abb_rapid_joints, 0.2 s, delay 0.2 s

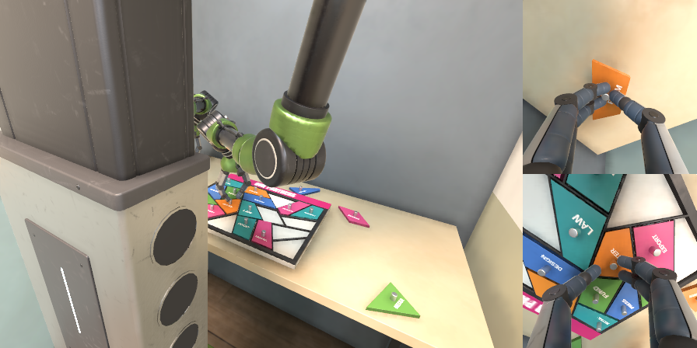R joints -59 7 84 -38 -95 -85, 351 106 859, -3 2 -100, -79 62 3, 23, tips 0 -21 146, 12 19 146, -12 19 146. L joints 19 22 65 -35 -105 -62, 523 438 872, 3 2 -100, -77 64 -1, 0, tips 0 7 146, 12 -8 147, -12 -12 147. Torso joints 744. Base. Camera -284 -296 1267, 83 40 -40, 46 -88 8
T_ROB_R: MoveAbsJ [-59.1,6.8,84.0,-38.1,-95.1,-85.0], vmax, fine, tool0;
T_ROB_R: g_MoveTo 23.0;
T_ROB_R: Set_thumb [0.0,-21.2,145.9];
T_ROB_R: Set_index [11.5,18.7,146.2];
T_ROB_R: Set_middle [-11.5,19.0,146.3];
T_ROB_L: MoveAbsJ [18.9,21.9,65.4,-35.1,-105.4,-62.1], vmax, fine, tool0;
T_ROB_L: g_MoveTo 0.0;
T_ROB_L: Set_thumb [0.0,7.4,145.6];
T_ROB_L: Set_index [11.5,-7.9,146.6];
T_ROB_L: Set_middle [-11.5,-11.5,147.1];
Set_torso [744.1];
Set_base [0.0,0.0,0.0];

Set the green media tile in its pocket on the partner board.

T_ROB_R: MoveAbsJ [-54.0,-0.5,95.1,-38.5,-101.1,-84.2], vmax, fine, tool0;
T_ROB_R: g_MoveTo 21.9;
T_ROB_R: Set_thumb [0.0,-20.0,145.8];
T_ROB_R: Set_index [11.5,19.4,146.2];
T_ROB_R: Set_middle [-11.5,19.2,146.3];
T_ROB_L: MoveAbsJ [8.4,1.2,99.8,-26.8,-109.5,-37.0], vmax, fine, tool0;
T_ROB_L: g_MoveTo 0.3;
T_ROB_L: Set_thumb [0.0,3.6,144.5];
T_ROB_L: Set_index [11.5,-6.3,146.3];
T_ROB_L: Set_middle [-11.5,-7.9,146.0];
Set_base [0.1,0.0,0.0];
